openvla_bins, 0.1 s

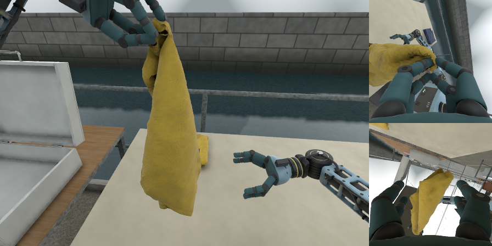R 179 159 538, -98 16 8, 7 74 -67, 99, tips 19 -58 131, 19 58 131, -19 58 131, -19 -57 131. L -53 -156 289, 88 45 16, 39 -48 -78, 0, tips 19 15 130, 19 -1 130, -19 -5 131, -19 4 132. Base. Head 6 31. Camera 615, 0 -85 -52

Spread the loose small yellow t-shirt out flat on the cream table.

127 125 125 128 125 127 228 128 128 128 128 128 128 128 128 128 128 128 128 128 131 125 127 138 133 0 128 128 128 128 128 128 128 128 128 128 128 128 128 128 128 128 128
